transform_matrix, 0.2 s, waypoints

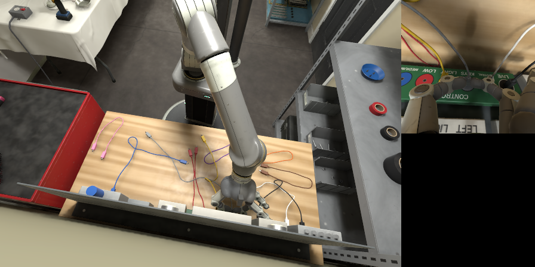R 647 323 913, 47 10 -88, -20 98 0, 6, tips 0 -16 157, 30 126 155, 0 14 159, -30 127 155. Base. Camera 760 216 1666, -45 -11 -89, -30 95 3
matrix: -0.859 -0.197 0.473 0.647 -0.172 0.980 0.096 0.323 -0.483 0.001 -0.876 0.913; gripper: 0.006; thumb: 0.000 -0.016 0.157; index: 0.030 0.126 0.155; middle: 0.000 0.014 0.159; ring: -0.030 0.127 0.155
base: 0.000 0.000 0.000

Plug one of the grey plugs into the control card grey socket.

matrix: -0.862 -0.190 0.471 0.651 -0.166 0.982 0.093 0.323 -0.480 0.003 -0.877 0.908; gripper: 0.000; thumb: 0.000 0.005 0.143; index: 0.030 0.126 0.156; middle: 0.000 -0.019 0.135; ring: -0.030 0.124 0.157
